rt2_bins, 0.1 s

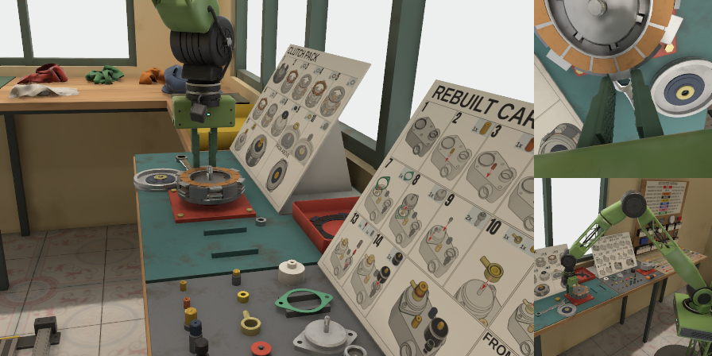R 852 134 853, 0 0 -100, -78 63 0, 19. Base. Camera 185 -480 1154, 77 54 -33, 58 -81 4

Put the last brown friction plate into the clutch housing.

0 128 128 127 129 128 128 255 128 128 128
